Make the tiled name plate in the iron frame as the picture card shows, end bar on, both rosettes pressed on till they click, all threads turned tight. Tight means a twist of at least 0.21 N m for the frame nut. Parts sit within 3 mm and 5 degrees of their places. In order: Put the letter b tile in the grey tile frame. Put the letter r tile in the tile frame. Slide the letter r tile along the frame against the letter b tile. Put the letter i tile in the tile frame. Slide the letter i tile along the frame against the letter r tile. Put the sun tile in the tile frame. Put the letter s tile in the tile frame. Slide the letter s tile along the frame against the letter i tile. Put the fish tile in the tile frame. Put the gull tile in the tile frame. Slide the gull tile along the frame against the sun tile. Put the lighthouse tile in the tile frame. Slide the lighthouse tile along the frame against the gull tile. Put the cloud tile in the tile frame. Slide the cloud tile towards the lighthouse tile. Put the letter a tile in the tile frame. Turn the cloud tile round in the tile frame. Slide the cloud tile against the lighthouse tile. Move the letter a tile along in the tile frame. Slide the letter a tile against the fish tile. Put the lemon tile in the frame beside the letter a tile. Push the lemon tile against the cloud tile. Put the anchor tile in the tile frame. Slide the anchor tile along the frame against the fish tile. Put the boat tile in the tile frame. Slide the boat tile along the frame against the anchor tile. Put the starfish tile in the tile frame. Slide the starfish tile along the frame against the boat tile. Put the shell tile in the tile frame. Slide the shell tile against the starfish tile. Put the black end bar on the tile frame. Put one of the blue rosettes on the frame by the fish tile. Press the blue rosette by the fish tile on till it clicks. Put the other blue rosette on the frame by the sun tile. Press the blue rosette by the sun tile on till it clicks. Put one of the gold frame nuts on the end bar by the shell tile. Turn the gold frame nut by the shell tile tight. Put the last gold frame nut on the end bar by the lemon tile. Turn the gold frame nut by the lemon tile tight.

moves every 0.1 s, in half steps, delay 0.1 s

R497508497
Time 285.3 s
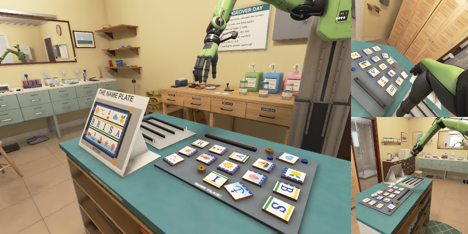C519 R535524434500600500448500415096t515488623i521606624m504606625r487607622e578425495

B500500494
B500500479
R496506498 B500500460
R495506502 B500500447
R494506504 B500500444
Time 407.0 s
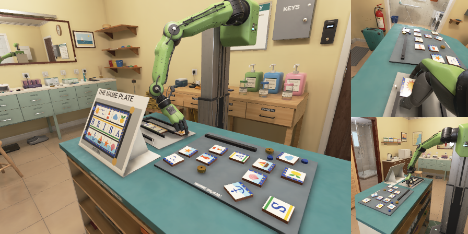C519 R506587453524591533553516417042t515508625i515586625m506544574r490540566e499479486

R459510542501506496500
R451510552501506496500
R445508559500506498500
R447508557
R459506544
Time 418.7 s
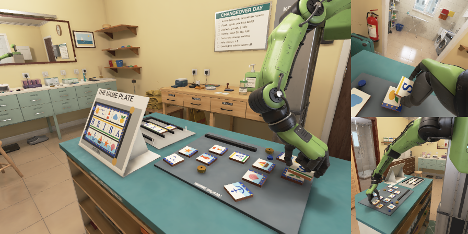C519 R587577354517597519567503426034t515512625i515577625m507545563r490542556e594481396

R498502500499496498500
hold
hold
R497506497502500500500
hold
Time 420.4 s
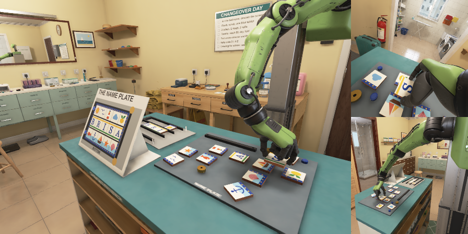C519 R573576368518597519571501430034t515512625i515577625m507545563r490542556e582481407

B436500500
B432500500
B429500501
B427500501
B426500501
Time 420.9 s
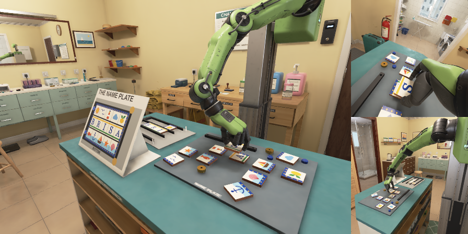C519 R548576390518597519571500430034t515512625i515577625m507545563r490542556e557481429

B426500501
B426500501
B429500501
B432500500
B438500500
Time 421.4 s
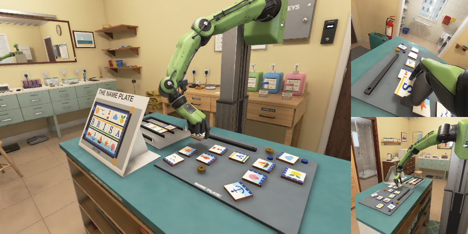C519 R520576415518597518572500430034t515512625i515577625m507545563r490542556e529481454

B442500500
B449500501
B455500501
B463500500
B472500500
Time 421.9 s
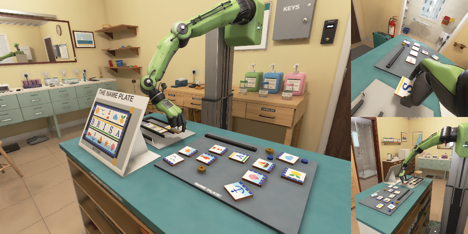C519 R500576433518597518572500430034t515512625i515577625m507545563r490542556e508481473

B481500500
B490500500
hold
hold
hold
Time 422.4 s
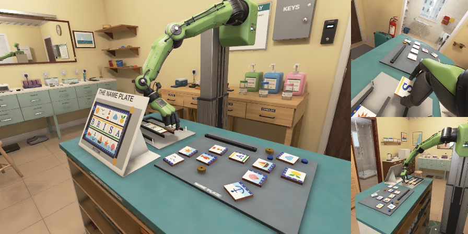C519 R495576438518597519572500430034t515512625i515577625m507545563r490542556e501481479

hold
hold
hold
hold
hold
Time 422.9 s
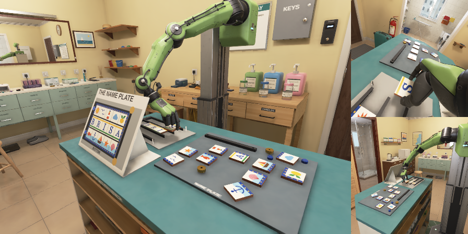C519 R495576438518597519572500430034t515512625i515577625m507545563r490542556e501481479

hold
hold
R504526499498506501500
R511544499495512503500
R511550499495512505500
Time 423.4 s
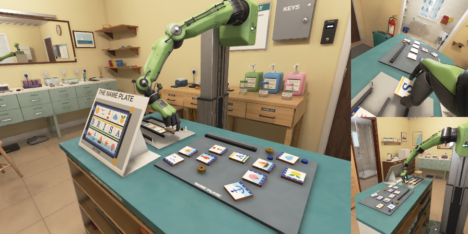C519 R496579438518597517570500428034t515512625i515577625m507545563r490542556e501481479

R504542499494506507500
R502536499494502509500
R500534500494500509500
R499526498494500507500
R497518497
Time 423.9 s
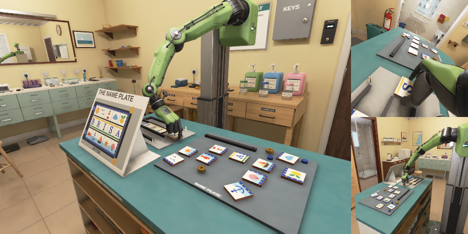C519 R497587438512599511567500425034t515512625i515577625m507545563r490542556e502485483

R497512497498500501500
R497510497
hold
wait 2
Rt500507499i501493499
Rt500502500i500498500
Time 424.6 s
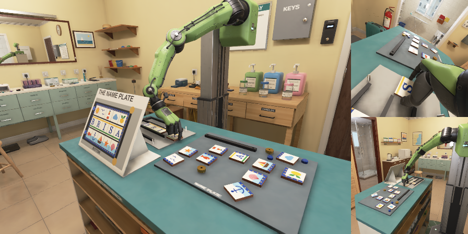C519 R497588438511599510567500425034t516512625i515577625m507545563r490542556e502487484

Rt500499500i500501500
Rt500498500i500502500
Rt500497500i500503500
Rt500496500i500504500
Ri500507500m500499505r500499505
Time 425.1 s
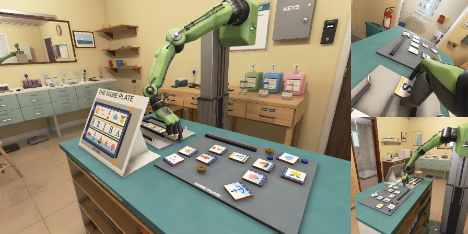C519 R497588438511599510567500425038t515509624i515579625m507545563r490542556e502487484

Rt500499500i500505500m500498507
Rt500501500m500498508r500499505
R499506496505498505500m500500506r500499505
R499502496509498513500r500499505
R501502496513500516500m500501502r500499504
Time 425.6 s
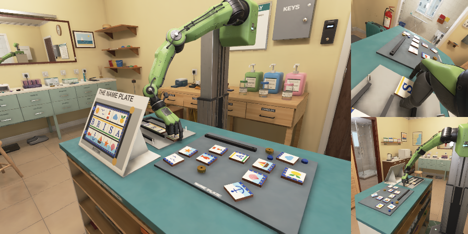C519 R497588438510599511567501426042t515507624i515585625m507543572r490541562e501486483

R500502500515502516500
R497502503514506510500r500500501
R492504508509510504500m500500501
R485508511506508500500
R482508514
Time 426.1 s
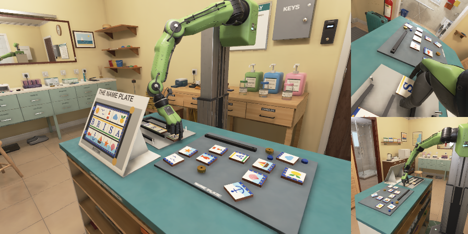C519 R497586439500598521563516424042t515508624i515586625m507544574r490540566e500477479

R484508513
R488508507500500498500
R493508502
hold
hold
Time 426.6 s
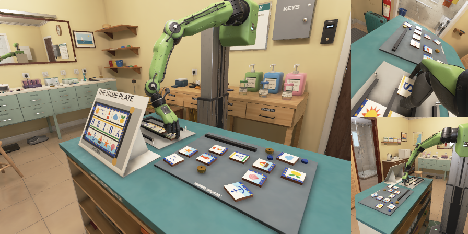C519 R494586443502597522562517423042t515508624i515586625m507544574r490540566e499478481

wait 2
R488508507500502500500
R476508521502502499500
R462510538500504498500
R453510548500504498500
R449508555
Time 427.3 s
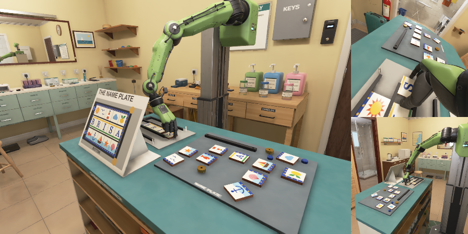C519 R490587447503597523561517423042t515508624i515586625m507544574r490540566e499479484

R449506553
R458506543500498502500
R468502529i501499500
R480486514501498494500
R487472503501496486500
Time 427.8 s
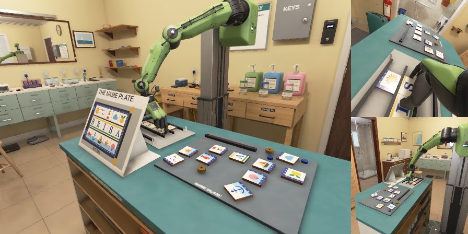C519 R479586459503597523561516422043t515508624i515587625m507544574r490540566e497482491

R493468496502496484500
R497472497503498486500
R497486497
R496498499501500496500
hold
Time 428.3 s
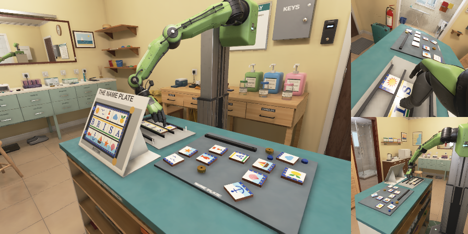C519 R478578460512596525564511424042t515508624i516586625m507544574r490540566e498481490

hold
hold
hold
hold
R501508482500500502500
R504508458499500506500
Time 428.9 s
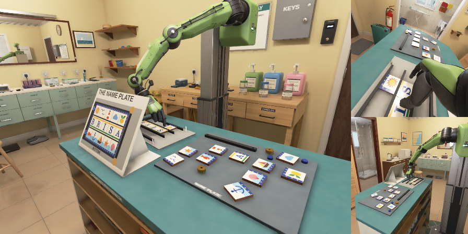C519 R478578460513596525564511424042t515508624i516586625m507544574r490540566e498482490

R514508419496502509500
R526506389495506511500
R539506370493508511500
R548504366491510512500
R558502368489512510500
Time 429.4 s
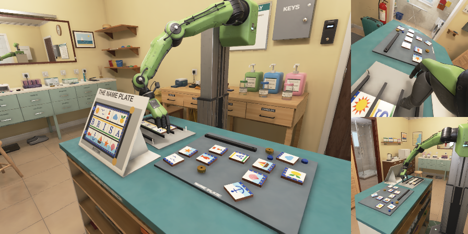C519 R485578435506598520560513421042t515508624i516586625m507544574r490540566e500479480

R565502372488516507500
R574504376486522505500
R582504380485528502500
R583504385482536499500
R581502390480542497500
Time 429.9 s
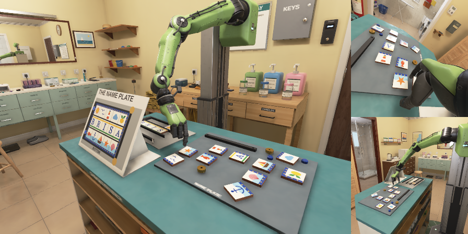C519 R504577404504600509543506410042t515508625i516586625m507544574r490540566e506476467

R572500401478548497500
R560498410477554494500
R544498424477560492500
R535498436478562490500
R529500452480564491500
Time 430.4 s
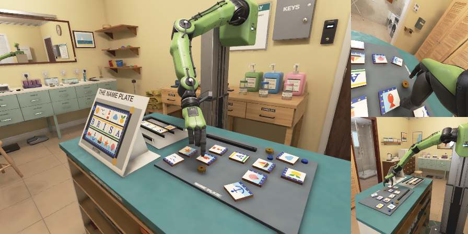C519 R520575381508599487497487401042t515508625i516586625m507544574r490540566e510480463

R526502463482564489500
R527504476483564487500
R530504487485564486500
R535506499487564484500
R543506509489564485500
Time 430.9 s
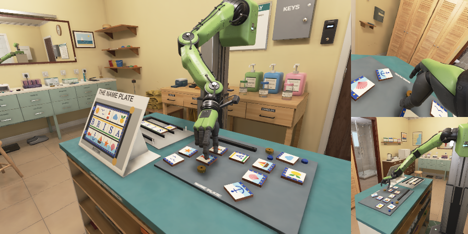C519 R528574373506595469442478422042t515508625i516586625m507544574r490540566e516493465

R549508518492566483500
R555508526494566484500
R564506533498564485500
R575502539500562485500
R585498546504560484500
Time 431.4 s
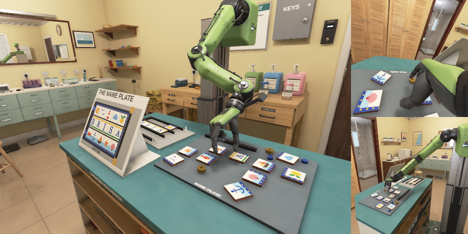C519 R541574379499592462406486468042t515508625i516586625m507544574r490540566e528506465

R596494553506560485500
R603486557509556488500
R601482558511548488500
R581484545510536492500
R554488530507522496500
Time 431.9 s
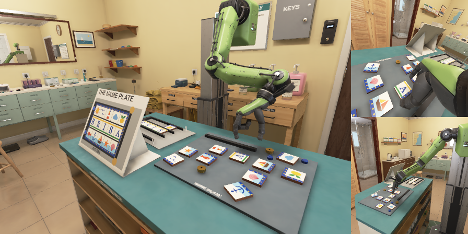C519 R565570394493595469401498515042t515508625i516586625m507544574r490540566e548517463

R527496515504510499500
hold
hold
R502504499500500500500
R504504499
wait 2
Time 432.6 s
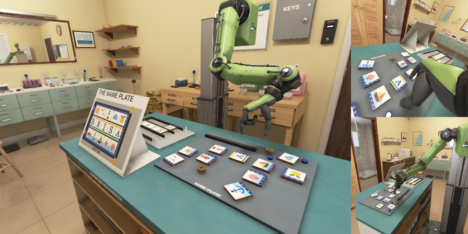C519 R569568397492596472403499522042t515508625i516586625m507544574r490540566e554518463

hold
B503500500
B513500501
B526500502
B540500502
B551500503
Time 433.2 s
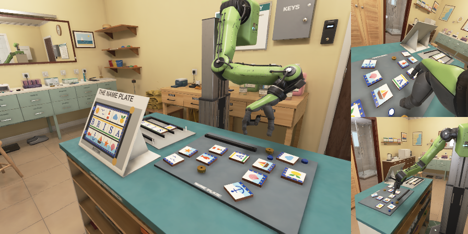C519 R572568394493596471402499522042t515508625i516586625m507544574r490540566e558519459

B560500503
B564500504
B566500504
B563500504
B557500503
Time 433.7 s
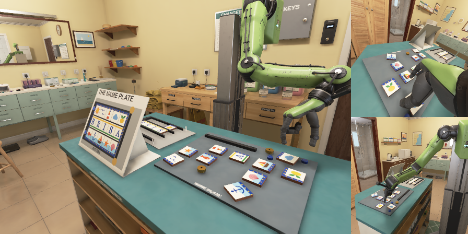C519 R598569373493596472402499521042t515508625i516586625m507544574r490540566e581519439

B548500503
B536500502
B522500501
B509500499
B501500491
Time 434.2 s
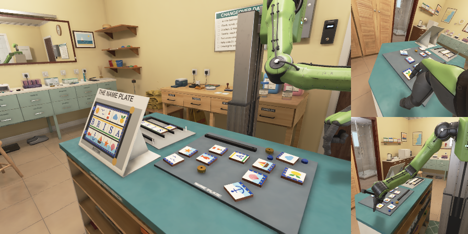C519 R616569358493596472402498520042t515508625i516586625m507544574r490540566e599519424

B499500477
B499500461
R503506497 B500500448
R503506497 B500500438
R500504500 B500500430
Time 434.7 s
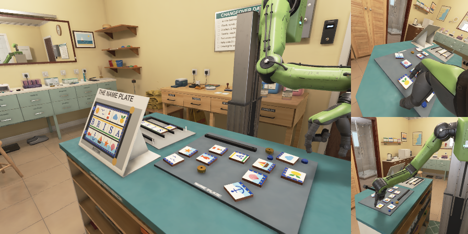C519 R601568361490596472404499530042t515508625i516586625m507544574r490540566e591518428

B500500425
B500500422
B500500423
B500500426
B500500433
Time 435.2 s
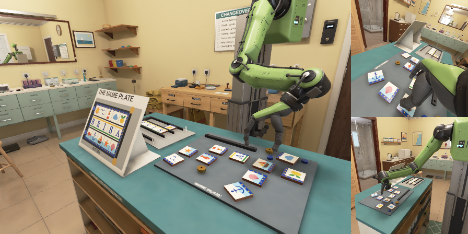C519 R561569375483596476416499554042t515508625i516586625m507544574r490540566e569518442

B500500442
B500500454
R503502497 B500500467
B500500482
hold
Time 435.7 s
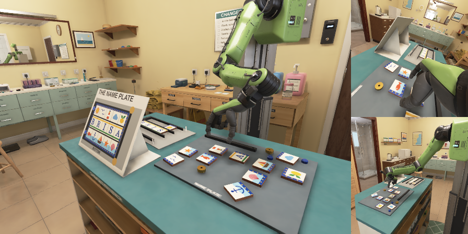C519 R535569391479596480427499569042t515508625i516586625m507544574r490540566e556519456

R505502496
hold
hold
hold
hold
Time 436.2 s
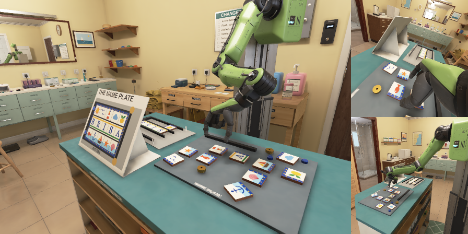C519 R534568392479596480428499570042t515508625i516586625m507544574r490540566e555519456

R503514497e499510498
R503530497e499526498
R503544497e499538498
R501544498e499540498
R501534498e499530498
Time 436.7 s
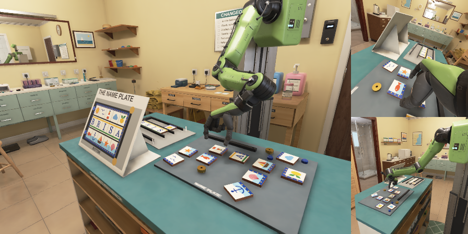C519 R534573392479596480428499570042t515508625i516586625m507544574r490540566e556523456

hold
hold
hold
hold
R501508498
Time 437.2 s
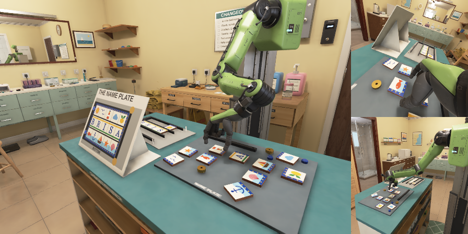C519 R534577392479596480428499570042t515508625i516586625m507544574r490540566e555527456

R494514494
R484520488498500501500
R471528486
R462534486496498501500
R469532488498498501500
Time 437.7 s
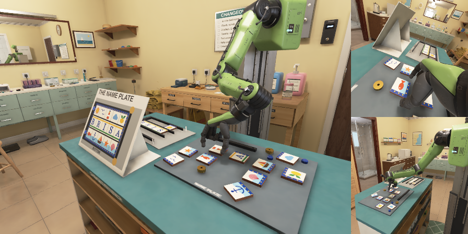C519 R531580390479596479428499570042t515508625i516586625m507544574r490540566e555527455

R486528494499500498500
R496526495503500497500
R501526498505500496500
R503520495503500497500
R503516497
